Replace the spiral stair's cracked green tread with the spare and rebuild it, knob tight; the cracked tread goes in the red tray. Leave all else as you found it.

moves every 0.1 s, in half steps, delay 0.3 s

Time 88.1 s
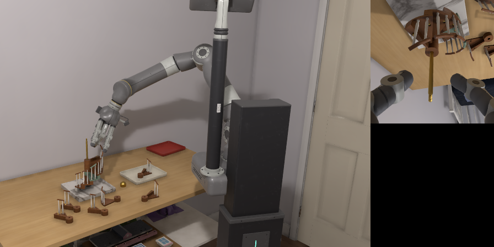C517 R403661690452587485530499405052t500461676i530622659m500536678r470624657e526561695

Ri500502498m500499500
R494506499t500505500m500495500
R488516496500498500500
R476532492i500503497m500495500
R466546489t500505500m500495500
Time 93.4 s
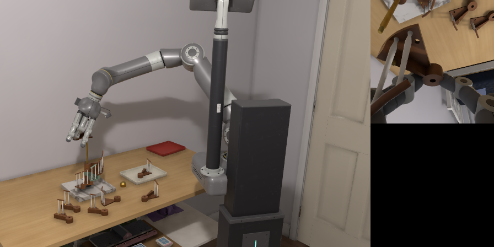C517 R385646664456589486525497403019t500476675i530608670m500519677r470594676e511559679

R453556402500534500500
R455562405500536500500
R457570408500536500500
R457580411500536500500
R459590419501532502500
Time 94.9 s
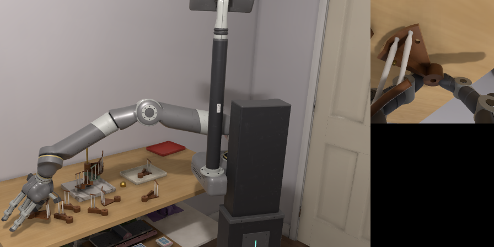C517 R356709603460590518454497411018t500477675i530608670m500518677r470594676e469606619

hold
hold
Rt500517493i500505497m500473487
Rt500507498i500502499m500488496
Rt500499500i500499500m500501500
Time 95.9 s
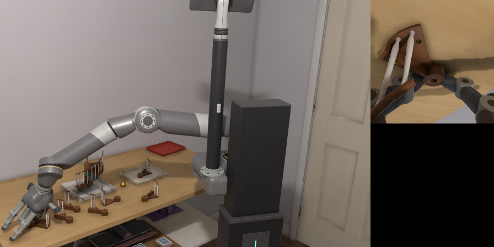C517 R356716603460590518453497412022t500476674i530607671m500522678r470594676e468612618

R518436495500496500500t500488501i500513490m500512501r500519488
R536416493501494502500t500495501i500510492r500515490
R552400501501490502500i500506495r500512491e538378525
R563394515503486501500i500503497r500508493e549374537
R565398536504482502500i500502498r500504496e557378546
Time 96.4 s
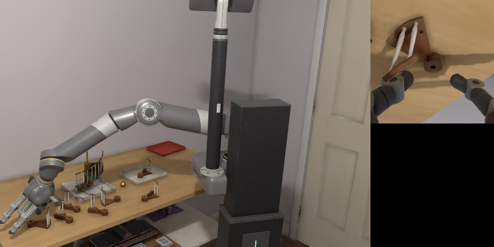C517 R358707602459590517454497411053t500461675i530620661m500537678r470613666e470604619

R565406553506478501500r500503497
R563418571506478501500
R559428588504482502500
R556440600503486501500r500505496
R553452607502490499500
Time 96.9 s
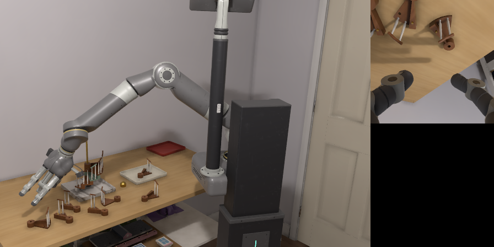C517 R375680611454588513470499405053t500461676i530624657m500537678r470620661e485570629

R550462613
R545470617500498500500r500501499
R542478619
R540486623
R537494622
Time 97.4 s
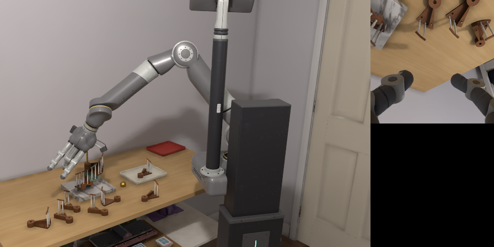C517 R390665639451587510480500402053t500461676i530624657m500537678r470625657e503552646

R536502621
R531510610
R524518592
R517522564
R507522536
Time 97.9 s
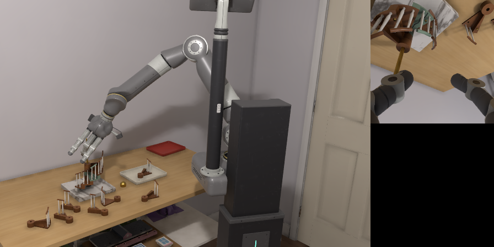C517 R400663672451586510480500402053t500461676i530624657m500537678r470625657e515548663

R503514515
R502504506
hold
hold
R491510501t500504500m500496500
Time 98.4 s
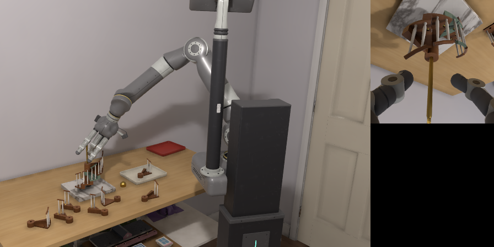C517 R403668685451587510480500402053t500461676i530624657m500537678r470625657e517550672

R483522504500496500500t500505500m500495500
R471538507500494500500t500505500m500495500
R465550509500494500500t500505500m500495500
R470558506500494500500t500505500m500495500
R482558505500496500500t500505500m500495500
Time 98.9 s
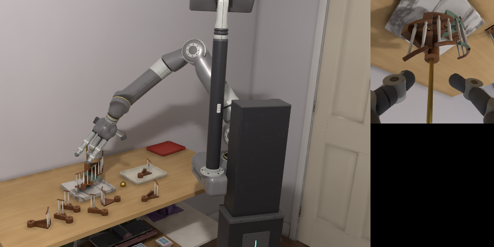C517 R401672685451587509482500402046t500464676i530624657m500533678r470625657e515552673

R492544503t500505500m500495500
R497530499t500505500m500495500
R500514500t500505500m500495500
Rt500505500m500495500
Rt500501500m500499500
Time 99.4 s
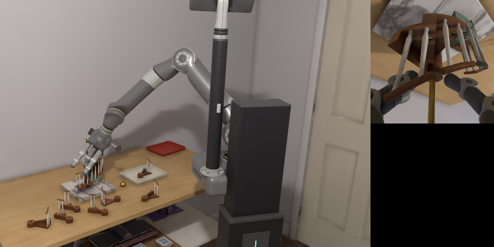C517 R395686687451587507485500401032t500471676i530624657m500526678r470625657e505562677

Rt500508497i500497503m500486495r500497503
Rt500517493i500493506m500473488r500493506
Rt500523490m500465483r500493506
Ri500492506r500492506
Rt500523491i500492506m500466484r500492506
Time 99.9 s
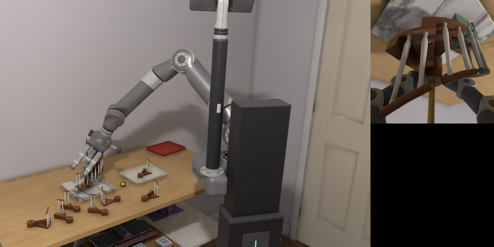C517 R395687687451587507485500401025t500474676i530624658m500523678r470624658e504563677

R503498501498496497500t500522491i500492506r500492506
R501494502496494493500i500492505r500492505
R501482502494496494500i500492505r500492505
R503466501i500492505r500492505
R502444499i500492505r500492505
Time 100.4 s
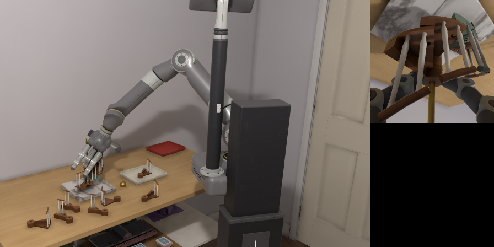C517 R395687687452588506487499401023t500476675i530611668m500522677r470612668e505564679

R502424499
R503402501
R503388501
R500390500500500500500
R500404500
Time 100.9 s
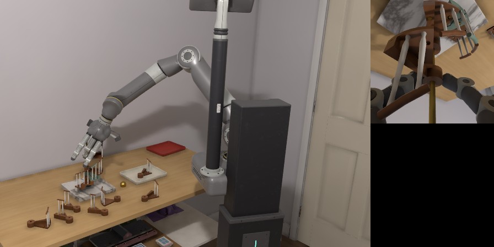C517 R395672687454589504488498401023t500476675i530600675m500522677r470600674e510561682

R500428500
R500452500
R500478500
hold
hold
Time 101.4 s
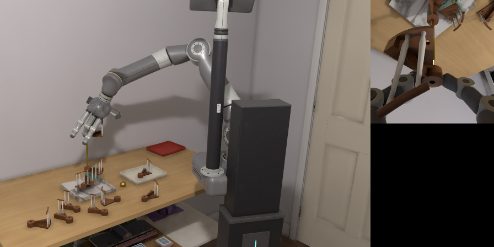C517 R395647687454588504488498401023t500476675i530599675m500522677r470600675e519552678

hold
R500498500i500508495
Ri500513492
Ri500513492
Ri500513491
Ri500511491
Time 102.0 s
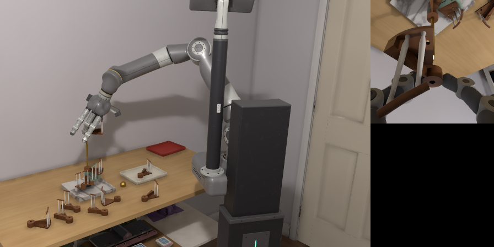C517 R395645687454589504488498401023t500476675i530603673m500522677r470600675e520552678

Ri500509493
Ri500509492
hold
hold
R514498500500498500500
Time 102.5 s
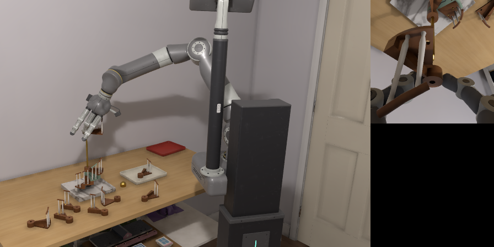C517 R395645687454589504488498401023t500476675i530622660m500522677r470600675e520552678

R534500501
R557510502500496500500
R574526503500492500500
R589542507500488500500
R600554509499484498500
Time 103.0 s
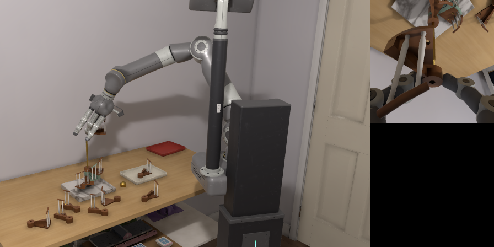C517 R400646687454588503489498401023t500476675i530622659m500522677r470600675e523550678

R603560510499478498500
R603564510499472498500
R600566509499468498500
R599568510499466498500
R597570512499464498500
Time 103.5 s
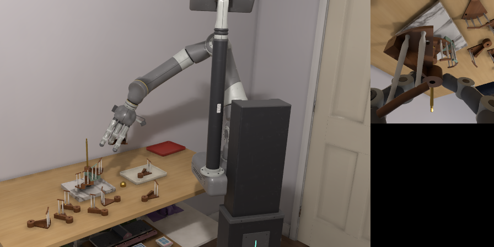C517 R426659689454589496505498400023t500476675i530622659m500522677r470599675e540546682

R596570510500462500500
R595572508502462499500
R593572509501466497500
R593574509499470498500
R590576509499472498500
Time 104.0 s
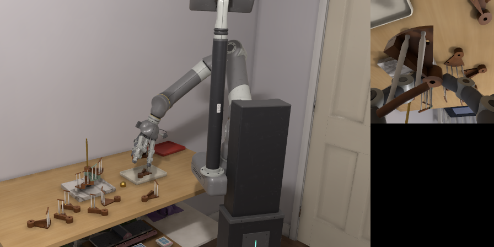C517 R453678691458589482538499408023t500476675i530622659m500522677r470599675e559555699

R588576508501478497500
R579574507501484497500
R568568505501488497500
R557560505500492500500
R539552505500496500500e522536519
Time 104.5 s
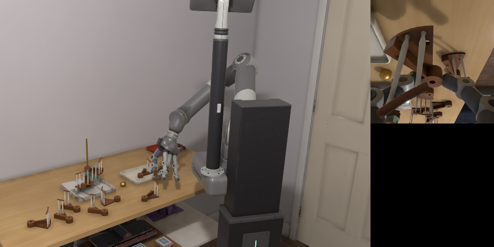C517 R478699693465589472561499421023t500476675i530622659m500522677r470599675e575570712

R526546502501496497500e508532519
R513536501
R503524501
R500512500
hold
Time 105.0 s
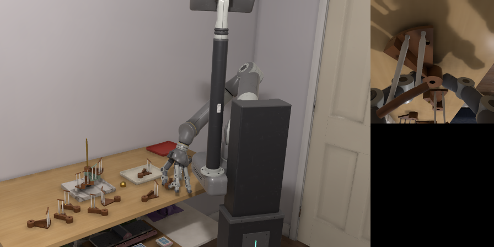C517 R490714694467589469566499425023t500476675i530622659m500522677r470599675e582581718

hold
Rt500511496i500503498m500482493
Rt500499500i500501500m500499500
Rt500498500m500501500
Rt500497500m500502500
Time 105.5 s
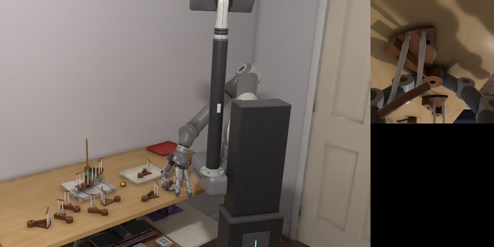C517 R490716694467589470566499425023t500476675i530622659m500522677r470599675e580583719

Rt500496500m500502499
R501498502t500490501m500507500r500507496
R501482502t500484501i500503497m500512500r500514491
R497462499500502500500t500487501m500510500r500514491
R486436497500506500500t500493501i500504496m500505501r500513491
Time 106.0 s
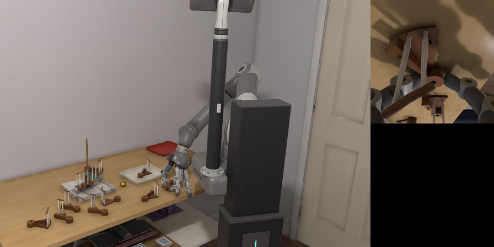C517 R490716694467589469566499425029t500474674i530621661m500526677r470600675e580583719

R469416494500514500500t500498500i500505496r500513490
R443410490499524503500r500510492
R421412486499532503500t500501500
R404422483498542501500r500503497
R398436482499550503500
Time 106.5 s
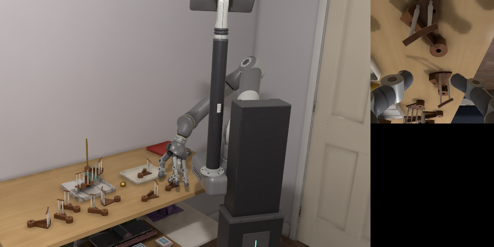C517 R485701694465590473560499420053t500461676i530622659m500537678r470620661e583574713

R409452484501548504500
R424464484501546504500r500503497
R433470487499544503500
R444476489499536503500e434462431
R457482493501526504500
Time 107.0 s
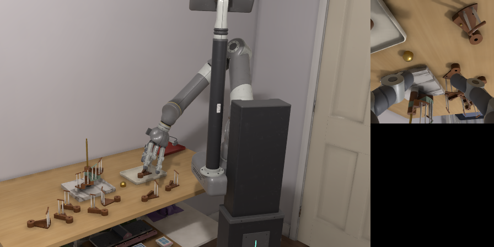C517 R460683690455589490522500402052t500461676i530625657m500536679r470622660e563553697

R463486496502524503500
R462486494501524502500
R463486491501522502500e456486445
R463488496501522502500e457488447
R462488494501522502500e457492447
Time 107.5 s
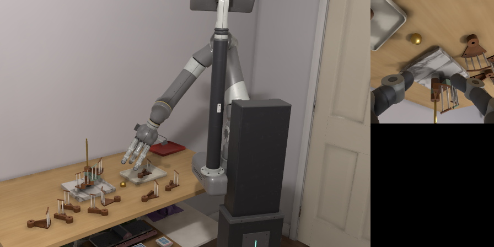C517 R447678688452588504491499400052t500461676i530625657m500536679r470622660e545542678

R457488490502522499500e459496450
R458486492502522499500e463498455
R459486494503522501500e464500461
R454488493501522502500e464504469
R423486487501530502500e447518478
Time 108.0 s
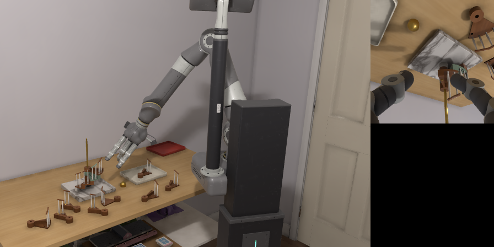C517 R436675686454588514470499404052t500461676i530625657m500536679r470622660e533540664

R394482482503536501500
R387486482503530501500
R399496484501522502500
R430508489501514502500
R459516494501508502500
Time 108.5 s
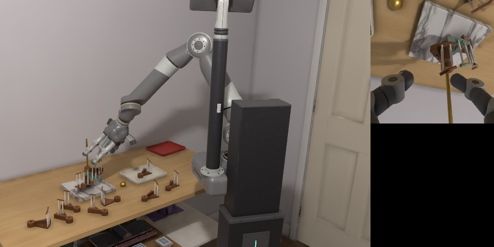C517 R415671683459587527446500416051t500462676i530625657m500536679r470622659e519544657

R482512495
hold
hold
R501500502
R499502503t500504500m500495499r500503497
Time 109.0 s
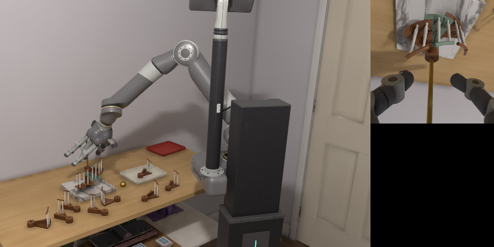C517 R401673680461587531438500422051t500462676i530625657m500536679r470622659e506552656

R494510506t500505500m500494499
R488520511500498500500m500494500
R476538518500496500500t500505500m500495500r500503497
R471550525t500505500m500496500
R479558522500498500500m500495500
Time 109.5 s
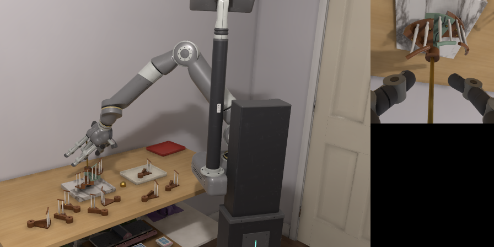C517 R401674681461587531438500421044t500465676i530625657m500532678r470621660e505552656

R485558513t500504500m500495500
R493546507501498502500t500504500m500495500
R498532501t500504500m500495500
R503514501t500504500m500499500
Rt500504500m500500499
